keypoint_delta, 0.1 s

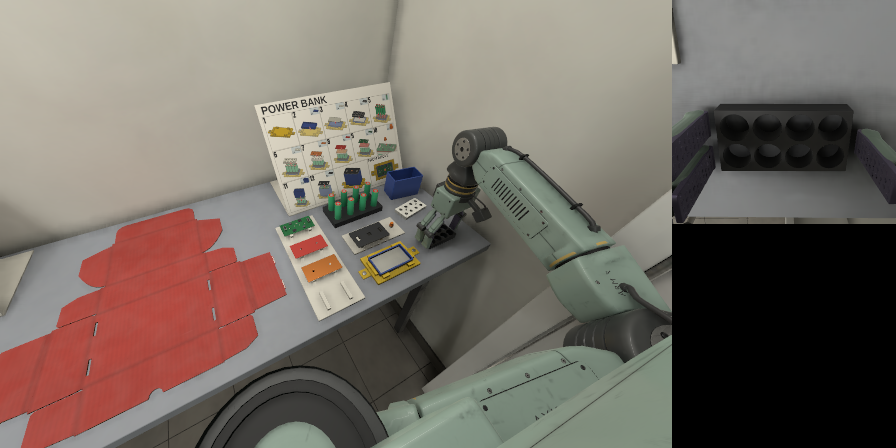R 272 471 425, 0 100 0, 88 0 47, 99. Base. Head -22 46. Camera 490, 0 72 70, 100 0 0

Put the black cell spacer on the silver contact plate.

R500500500511500507488500494 B500500500 E501500
